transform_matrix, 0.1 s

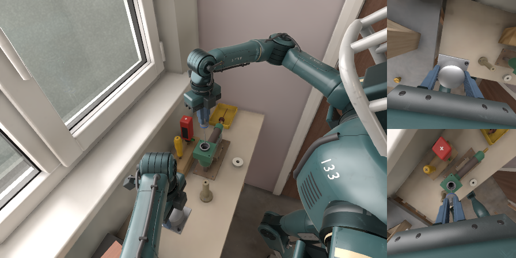R 474 -104 312, 0 0 -100, -41 -91 0, 11. L 411 197 246, -1 0 -100, 10 -99 0, 55. Base. Camera 203 372 817, 39 -59 -71, -87 -50 -7
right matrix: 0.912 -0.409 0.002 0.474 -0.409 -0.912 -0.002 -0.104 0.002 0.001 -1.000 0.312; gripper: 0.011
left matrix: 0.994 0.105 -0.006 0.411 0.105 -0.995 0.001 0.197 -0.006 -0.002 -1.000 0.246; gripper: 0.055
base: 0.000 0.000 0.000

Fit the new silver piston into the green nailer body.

right matrix: 0.912 -0.410 0.002 0.474 -0.410 -0.912 -0.001 -0.104 0.002 0.000 -1.000 0.302; gripper: 0.000
left matrix: 0.995 0.104 -0.006 0.411 0.104 -0.995 0.001 0.197 -0.006 -0.002 -1.000 0.246; gripper: 0.047
